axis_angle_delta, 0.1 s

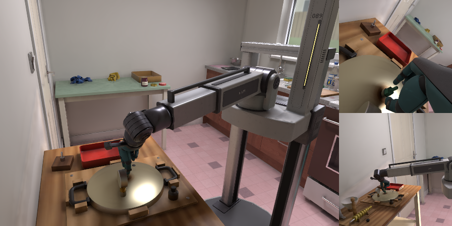R 701 -99 942, 0 1 -100, -30 -96 0, 15, tips 15 24 122, 15 71 123, 6 37 87, -8 31 78, -19 32 71. Base. Camera 1066 520 1413, -63 -69 -35, -75 67 3

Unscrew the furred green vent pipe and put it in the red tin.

position: 0.0 0.0 -1.3; rotation: -0.14 0.10 -0.98 0.4; gripper: 1.4; thumb: 0.0 0.1 0.0; index: 0.0 0.0 0.0; middle: 0.0 0.0 0.0; ring: -0.1 0.0 -0.1; little: 0.0 0.0 0.0
base: 0.0 0.0 0.0
